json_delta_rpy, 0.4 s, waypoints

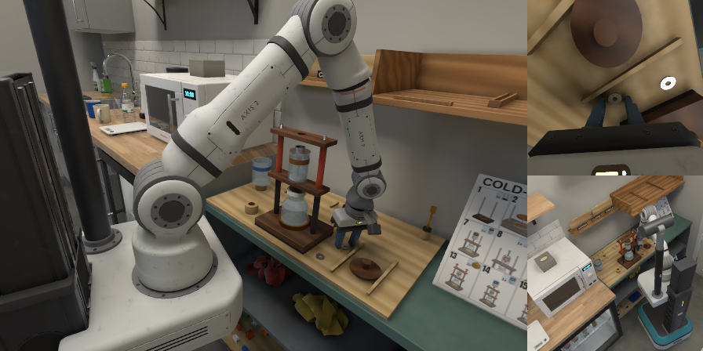R 531 5 26, 4 20 -98, -97 23 0, 34. Base. Camera -2 -472 520, 43 81 -40, 89 -46 4

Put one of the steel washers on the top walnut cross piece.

{"arm": {"position": {"x": 0.3, "y": 0.0, "z": -0.2}, "rotation": {"roll": -0.1, "pitch": -0.4, "yaw": 0.0}, "grip": 0.00}, "base": {"forward": 0.7, "left": 0.0, "turn_left": 0.1}}
